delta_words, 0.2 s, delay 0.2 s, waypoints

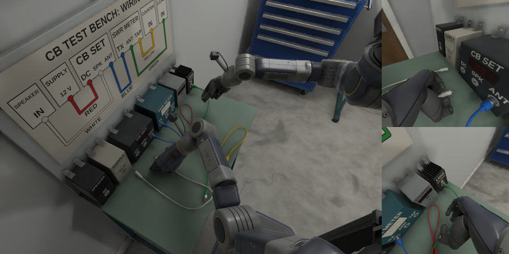R 41 653 632, -63 70 -33, 5 47 88, 12, tips 17 28 106, 17 66 108, 6 43 74, -10 40 66, -21 39 60. L -128 741 396, -42 85 32, 60 0 80, 10, tips 18 -29 106, 18 -65 108, 6 -44 74, -10 -40 66, -21 -39 60. Base. Camera 1602, 0 80 60, 100 1 0

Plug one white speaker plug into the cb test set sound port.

R right 1 open 1t500501500i500500500m500500500r500500499l500500500 L down 7 ccw 1 tipleft 1 open 1t500500501i500500500m500500500r500500500l500500500 B500500500
